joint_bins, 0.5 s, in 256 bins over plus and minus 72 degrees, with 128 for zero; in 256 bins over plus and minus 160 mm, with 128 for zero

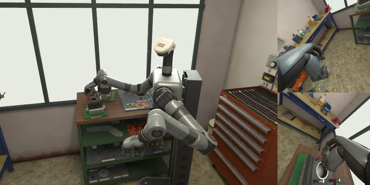R joints 25 34 -13 104 25 -81 24, 641 -276 180, 5 -3 -100, 100 3 5, 0, tips 16 41 106, 24 49 108, 6 45 63, -14 43 57. L joints -48 37 77 138 98 -92 -20, 219 511 284, 0 0 -100, -98 19 0, 10, tips 18 -28 107, 26 -65 109, 6 -44 75, -13 -40 67. Torso joints 727. Camera 156 1247 957, 5 -90 -43, -100 -6 2

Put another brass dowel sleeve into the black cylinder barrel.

129 129 129 130 129 125 128 18 127 115 131 130 142 130 128 127 136 128 127 134 128 127 128 128 128 128 127 27 128 128 128 128 128 128 128 128 128 128 128 128 128
